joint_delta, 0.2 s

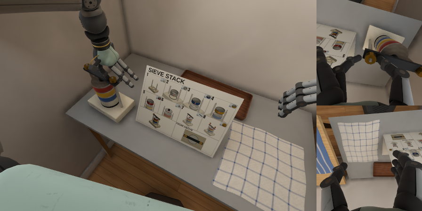R joints 157 52 -130 125 -84 39 75, 404 -298 394, 1 0 -100, 24 97 0, 112, tips 0 -65 145, 23 64 147, 0 64 147, -23 64 147. L joints 124 46 -126 99 -76 21 41, 543 318 257, 0 -1 -100, 11 99 -1, 36, tips 0 28 145, 23 -102 129, 0 -26 146, -23 -101 131. Torso joints 750. Base. Camera 127 18 689, 59 14 -80, 24 -97 0

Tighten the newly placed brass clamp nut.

R500500500500500499500501t500500500i500500500m500500500r500500500 L498501503500499497785499t500499500i500500500m500500500r500498498 B500500500
